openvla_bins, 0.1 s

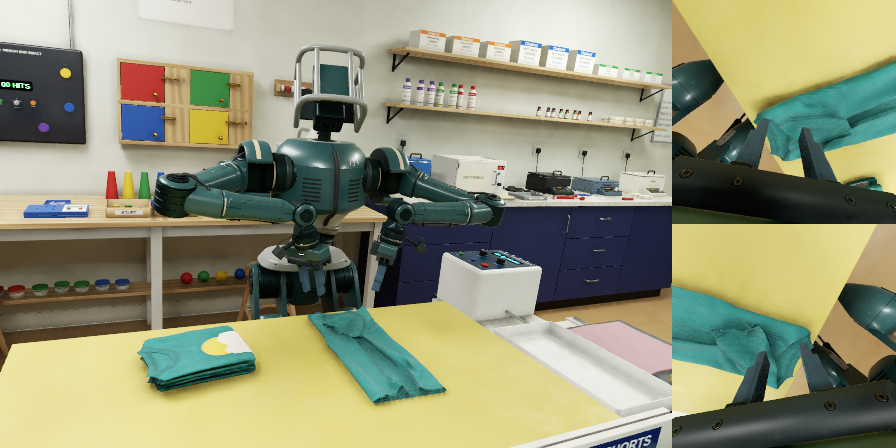R -59 168 1264, 12 94 32, -79 -10 60, 38. L 112 165 1326, -29 95 14, -15 10 -98, 38. Base. Camera 1368, 8 -97 -23

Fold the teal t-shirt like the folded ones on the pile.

128 132 132 132 141 129 88 125 133 131 131 115 129 89 128 128 128
